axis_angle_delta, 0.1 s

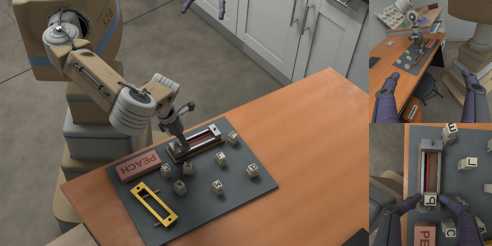R 329 -280 820, 25 12 -96, 50 -86 3, 35, tips 0 -26 146, 0 25 146. L 386 99 1029, -30 -79 -54, -85 48 -23, 126, tips 0 75 146, 0 -74 147. Base. Camera 398 -1278 2137, -4 63 -78, 100 4 -2

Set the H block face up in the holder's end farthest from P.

right position: 0.1 -0.3 1.8; rotation: -0.10 0.32 -0.94 6.4; gripper: 3.5; thumb: 0.0 0.1 0.0; index: 0.0 0.0 0.0
left position: 0.0 0.0 0.0; rotation: 1.00 -0.06 0.03 0.1
base: 0.0 0.0 0.0
